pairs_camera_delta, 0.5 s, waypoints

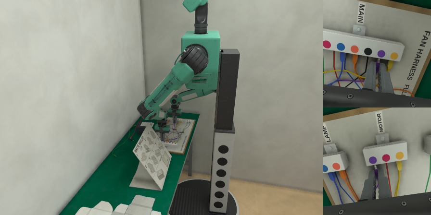R 116 124 2094, 2 91 41, 96 10 -26, 6. L 8 247 1826, 3 91 41, -96 -9 26, 6. Base. Camera 990, -3 -91 -41

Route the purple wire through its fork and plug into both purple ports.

R: position x=+4 y=-7 z=+15 rotation rx=+1.1 ry=+0.0 rz=-0.1 grip=-6 | L: position x=-5 y=+6 z=-14 rotation rx=-0.2 ry=+0.2 rz=+0.1 grip=-6 | base forward=+0 left=+0 turn_left=+0.0
